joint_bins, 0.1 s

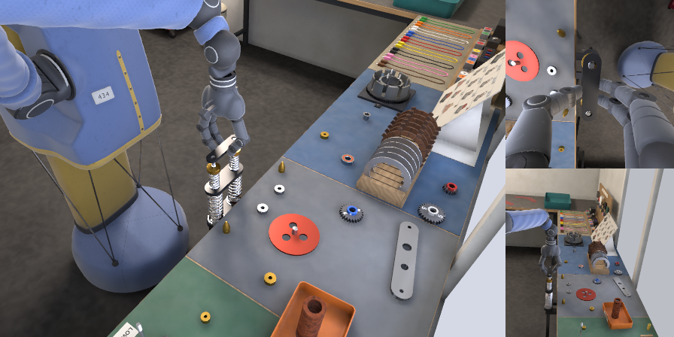R joints 140 25 -117 114 -68 39 -3, 638 -66 167, 0 0 -100, -100 2 0, 23, tips 0 -22 176, 15 23 178, -15 23 178. Torso joints 459. Base. Camera 1088 -664 782, -38 63 -68, 84 54 3

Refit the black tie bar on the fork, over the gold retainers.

127 128 128 128 128 127 128 13 128 128 128 128 128 128 128 128 128 128 128 128 128
